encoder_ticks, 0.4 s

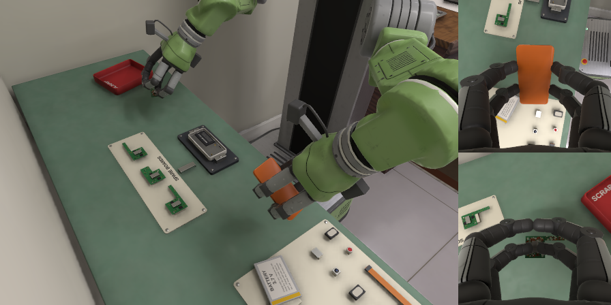R joints -32 -31 46 91 114 99 -64, 482 -118 80, 59 -30 -74, -46 -89 0, 0, tips 18 -8 130, 18 6 130, -18 10 131, -18 -10 131. L joints 32 6 52 48 142 161 94, 502 318 121, 5 -54 -84, -100 -8 0, 40, tips 18 28 146, 18 -28 146, -18 -28 146, -18 28 146. Torso joints 614. Base. Camera 782 510 503, -48 -54 -69, -76 66 1
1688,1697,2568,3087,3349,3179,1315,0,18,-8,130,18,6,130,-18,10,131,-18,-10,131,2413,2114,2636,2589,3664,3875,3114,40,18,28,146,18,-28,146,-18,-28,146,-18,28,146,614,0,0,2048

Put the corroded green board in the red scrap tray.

1863,1671,2567,3113,3378,3148,1294,0,18,-7,130,18,4,129,-18,5,129,-18,-5,129,2413,2114,2636,2590,3663,3874,3115,25,18,14,142,19,-7,139,-18,-8,140,-18,8,140,614,0,0,2048
